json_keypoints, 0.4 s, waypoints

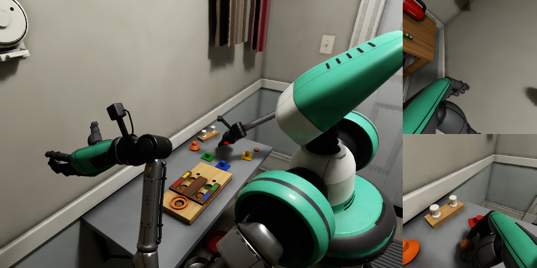R 612 -353 46, 53 15 -83, 28 -96 1, 11, tips 15 28 125, 15 65 126, 7 44 65, -10 41 57, -21 40 52. L 493 396 456, 99 -14 -4, -12 -93 35, 96, tips 15 12 123, 21 -106 124, 4 -106 125, -13 -107 122, -28 -104 102. Base. Camera -78 595 771, 57 -65 -50, -76 -65 -1
{"right": {"points": [548.5, -371.1, 145.9, 607.9, -338.4, 45.6, 616.8, -368.3, 46.0], "thumb": [15.3, 28.4, 124.7], "index": [15.0, 65.5, 125.5], "middle": [6.5, 43.7, 64.7], "ring": [-9.9, 41.2, 57.3], "little": [-21.5, 40.2, 52.2]}, "left": {"points": [374.2, 413.2, 460.3, 485.9, 342.2, 476.0, 499.9, 450.0, 435.6], "thumb": [15.0, 12.0, 123.1], "index": [21.1, -105.6, 124.2], "middle": [4.0, -106.2, 125.3], "ring": [-12.6, -106.9, 121.5], "little": [-28.1, -104.4, 102.2]}, "base": [0.0, 0.0, 0.000]}

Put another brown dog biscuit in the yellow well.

{"right": {"points": [536.5, -321.9, 162.4, 597.5, -294.5, 62.3, 603.1, -313.7, 62.5], "thumb": [16.2, 40.1, 121.8], "index": [17.1, 54.0, 122.5], "middle": [6.5, 44.6, 62.7], "ring": [-9.9, 42.2, 56.3], "little": [-21.1, 40.4, 51.3]}, "left": {"points": [374.0, 413.4, 460.3, 485.7, 342.4, 476.0, 499.7, 450.3, 435.8]}, "base": [0.0, 0.1, 0.000]}
